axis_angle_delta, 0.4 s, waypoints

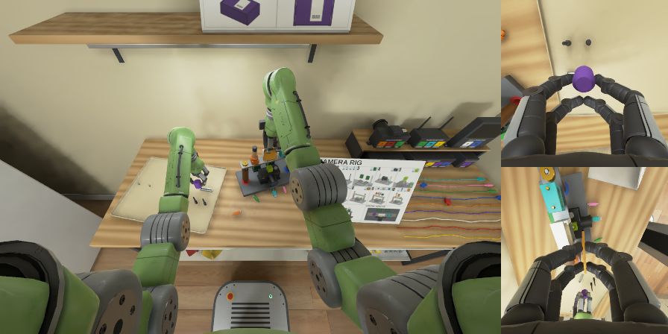R 598 -82 1117, -3 0 -100, -98 -17 3, 0, tips 18 -8 146, 18 6 146, -18 7 146, -18 -6 146. L 559 239 952, 0 0 -100, 24 97 0, 28, tips 19 20 147, 18 -24 147, -18 -8 143, -18 6 143. Base. Head 0 52. Camera 112 0 1624, 61 0 -79, 0 -100 0

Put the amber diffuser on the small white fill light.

right position: 3.4 -0.9 2.0; rotation: 0.01 -0.08 1.00 6.7; gripper: 0.0; thumb: 0.0 1.8 -1.0; index: 0.0 -2.8 -1.6; middle: 0.0 -2.8 -1.7; ring: 0.0 2.9 -1.8
left position: -0.1 0.0 0.0; rotation: -0.12 -0.01 0.99 0.6; gripper: 1.2; thumb: 0.0 -1.2 -0.4; index: 0.0 1.8 -0.6; middle: 0.0 0.3 -0.1; ring: 0.0 -0.2 -0.1
base: 0.0 0.0 0.0
